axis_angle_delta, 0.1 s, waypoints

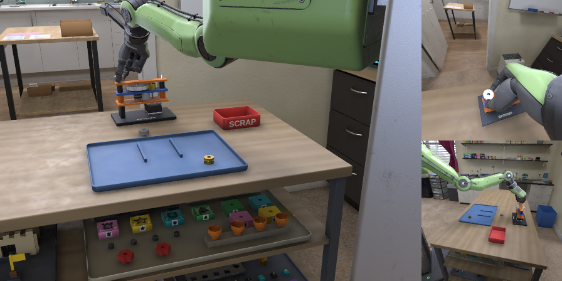R 708 -405 988, 35 25 -90, 36 -93 -11, 10, tips 14 28 124, 16 63 124, 6 43 70, -10 40 63. Base. Camera -136 445 1245, 51 -78 -36, -84 -54 -1

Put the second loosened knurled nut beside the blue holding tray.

position: 0.3 -0.1 0.2; rotation: -0.30 0.56 0.78 20.6; gripper: 0.0; thumb: 0.2 1.4 -0.4; index: 0.1 -1.0 -0.3; middle: 0.0 0.0 -0.3; ring: 0.0 0.0 -0.1
base: 0.0 0.0 0.0
